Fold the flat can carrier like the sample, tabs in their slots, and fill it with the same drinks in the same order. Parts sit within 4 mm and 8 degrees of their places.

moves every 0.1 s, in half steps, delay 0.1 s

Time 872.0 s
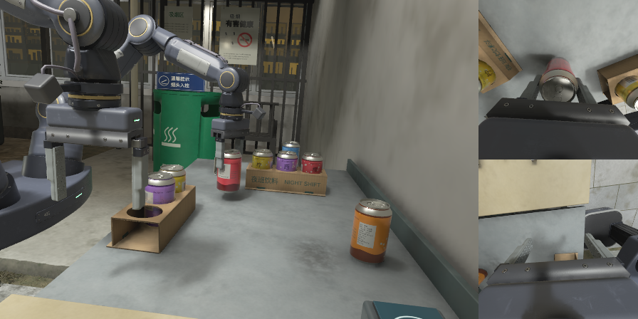C513 R451547365500600500401500515106e378459374 L494558487500600500438500422065e427473518

L500382500
L491398487500502500500
L476420463500506500500
L461452435500510500500
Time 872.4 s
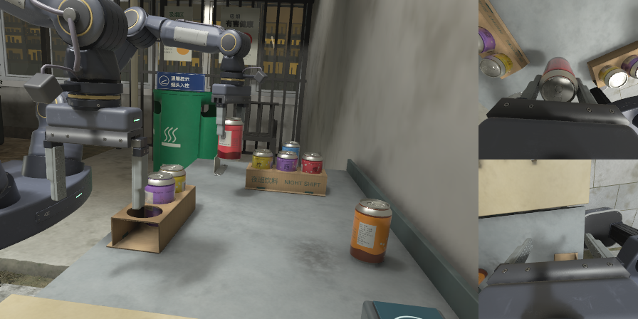C513 R451547365500600500401500515106e378459374 L493536485500600500437500423065e422468518

L450476413499512498500
L442494402500512500500
L441498400500514500500
L442498404498514501500
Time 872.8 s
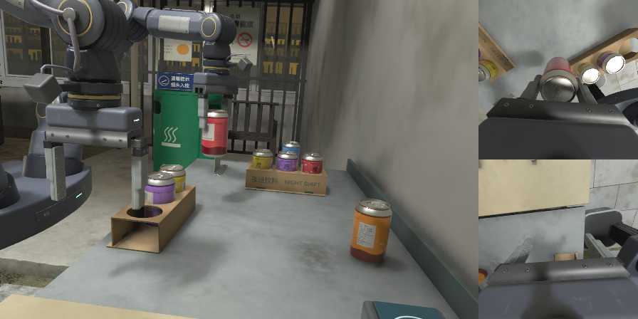C513 R451547365500600500401500515106e378459374 L482532467500600500430500428065e418465512

L442498402498514501500
L442496404500514500500
L442496404500514500500
L442496402497514499500
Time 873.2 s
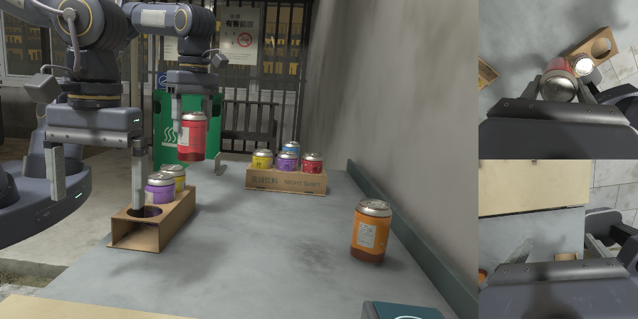C513 R451547365500600500401500515106e378459374 L470532446500600500423500436065e416464503

L442498404497514499500
L442498402500514500500
L442496402500514500500
L452516421500512500500
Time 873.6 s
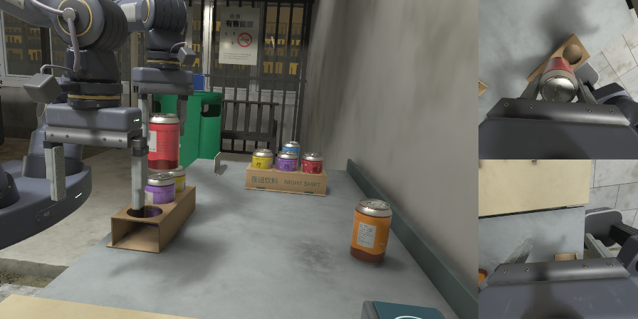C513 R451547365500600500401500515106e378459374 L458532425500600500417500444065e415466491

L470552452
L486570482
L496558497
L497534504
